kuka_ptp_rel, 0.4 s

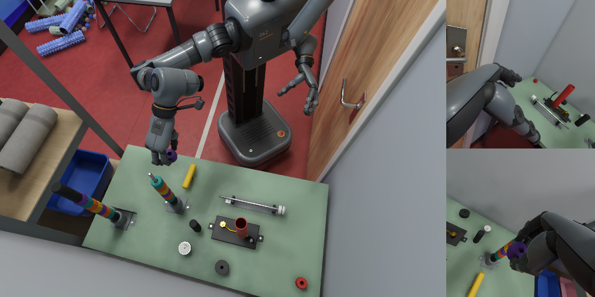R joints -24 77 54 124 59 -106 57, 382 -565 351, 0 -4 -100, 60 -80 4, 31, tips 16 23 124, 26 70 124, 6 70 125, -14 43 56. L joints 151 35 -113 144 -146 58 33, 380 -99 265, 24 -83 -50, -97 -26 -3, 96, tips 17 13 122, 29 -106 123, 6 -107 125, -18 -107 121. Torso joints 581. Base. Camera 787 -549 1051, -43 16 -89, 49 87 -8

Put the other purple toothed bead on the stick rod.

R: PTP_REL {A1 0.41, A2 4.91, A3 0.94, A4 -11.51, A5 -3.05, A6 -2.59, A7 1.50}
R: GRIP(16.0)
R: SET_thumb({thumb_x 1.0, thumb_y 0.7, thumb_z 0.0})
R: SET_middle({middle_x 0.0, middle_y -1.0, middle_z -0.4})
L: PTP_REL {A1 -0.03, A2 -0.06, A3 0.07, A4 0.10, A5 -0.01, A6 0.19, A7 0.08}
